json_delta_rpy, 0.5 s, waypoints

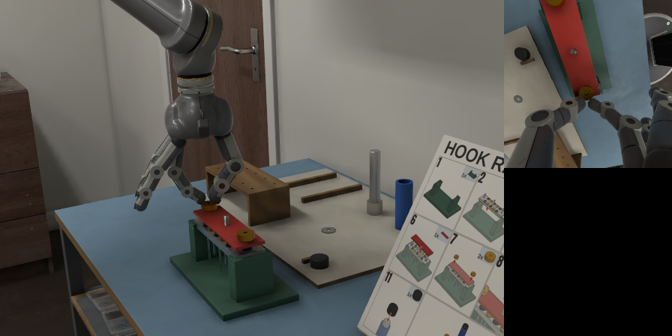R 500 -101 129, 2 0 -100, -90 43 -1, 3, tips 0 -17 175, 30 110 168, 0 10 176, -30 110 168. Base. Camera -24 -1138 540, 49 82 -31, 85 -53 -5

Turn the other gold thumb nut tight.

{"arm": {"position": {"x": -1.1, "y": -1.7, "z": 12.0}, "rotation": {"roll": 0.1, "pitch": 0.3, "yaw": 0.2}, "grip": 0.23, "thumb": {"thumb_x": 0.0, "thumb_y": -13.7, "thumb_z": 0.7}, "index": {"index_x": 0.0, "index_y": 14.8, "index_z": -10.7}, "middle": {"middle_x": 0.0, "middle_y": 17.5, "middle_z": 2.1}, "ring": {"ring_x": 0.0, "ring_y": 14.5, "ring_z": -11.3}}}
